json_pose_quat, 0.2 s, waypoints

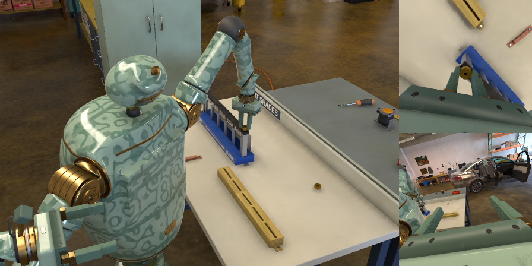R 255 -350 478, 59 81 -7, 81 -58 3, 110. L 111 611 182, 0 0 -100, -100 9 0, 26. Base. Camera 717 -744 1025, -45 73 -51, 86 51 -2
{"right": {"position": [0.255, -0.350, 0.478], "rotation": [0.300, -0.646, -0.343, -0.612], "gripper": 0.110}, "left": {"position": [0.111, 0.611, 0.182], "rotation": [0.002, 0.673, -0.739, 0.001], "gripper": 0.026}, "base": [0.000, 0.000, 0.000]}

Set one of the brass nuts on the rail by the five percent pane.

{"left": {"position": [0.112, 0.611, 0.181], "rotation": [0.002, 0.538, -0.843, 0.001], "gripper": 0.000}}
